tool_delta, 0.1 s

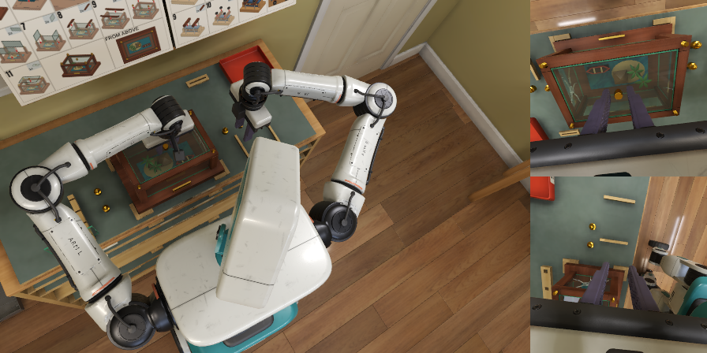R 114 1035 535, 0 100 0, 53 0 -85, 37. L -101 1068 482, -9 99 13, -85 0 -53, 31. Base. Camera 1237, 16 92 35, 99 -17 0

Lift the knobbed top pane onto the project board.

R500500500 L500500500500500499469 B500500500
